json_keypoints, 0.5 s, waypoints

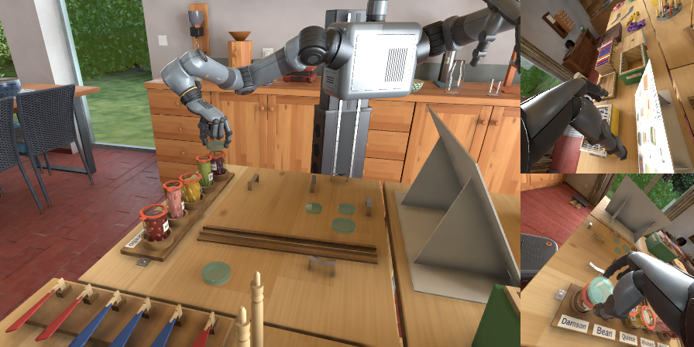R 184 -573 130, 0 0 -100, 64 77 0, 34, tips 17 11 124, 26 79 125, 6 45 64, -14 42 56. L 588 -44 384, 0 0 -100, -100 0 0, 96, tips 17 13 122, 29 -106 123, 6 -107 125, -18 -107 121. Base. Camera 1136 -673 458, -88 22 -41, 25 97 0
{"right": {"points": [183.6, -572.9, 250.1, 166.3, -593.3, 130.0, 201.2, -551.7, 130.2], "thumb": [17.0, 10.9, 123.6], "index": [26.4, 78.8, 124.9], "middle": [5.6, 44.6, 63.8], "ring": [-13.5, 42.2, 56.2]}, "left": {"points": [588.3, -44.3, 504.4, 530.4, -44.3, 384.3, 646.4, -44.3, 384.4], "thumb": [16.8, 12.6, 122.0], "index": [29.1, -106.0, 123.5], "middle": [5.6, -106.9, 124.6], "ring": [-18.0, -107.0, 121.0]}, "base": [0.0, 0.0, 0.000]}

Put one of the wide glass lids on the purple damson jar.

{"right": {"points": [184.3, -571.4, 228.8, 171.5, -586.9, 108.9, 196.7, -556.8, 108.7], "thumb": [18.9, 23.2, 122.6], "index": [25.5, 67.1, 123.8], "middle": [5.6, 44.6, 63.7], "ring": [-13.4, 42.2, 56.2]}, "left": {"points": [588.5, -44.1, 504.2, 530.6, -44.1, 384.2, 646.6, -44.1, 384.3]}}
